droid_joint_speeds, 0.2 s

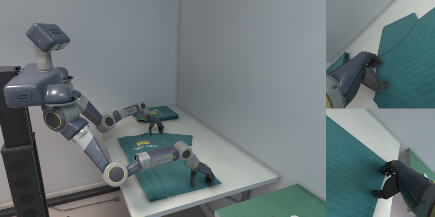R joints 36 47 -46 57 31 -56 1, 657 -313 820, 0 0 -100, 100 0 0, 62, tips 15 8 125, 21 86 125, 4 86 125, -13 86 122, -27 88 109. L joints -11 48 51 57 -15 -60 -34, 659 296 818, 0 0 -100, -100 0 0, 62, tips 15 -8 124, 21 -85 125, 4 -85 125, -13 -86 121, -28 -88 109. Torso joints 589. Base. Camera 121 -1114 1524, 37 87 -32, 92 -38 1

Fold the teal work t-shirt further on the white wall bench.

[0.00, -0.02, 0.00, 0.00, -0.01, 0.01, 0.01, 0.35, 0.000, 0.000, 0.000, 0.000, 0.000, 0.000, 0.000, 0.000, 0.000, 0.000, 0.000, 0.000, 0.000, 0.000, 0.000, 0.02, 0.00, 0.00, -0.04, 0.00, 0.03, 0.00, 0.35, 0.000, 0.000, 0.000, 0.000, 0.000, 0.000, 0.000, 0.000, 0.000, 0.000, 0.000, 0.000, 0.000, 0.000, 0.000, 0.000, 0.000, 0.000, 0.00]
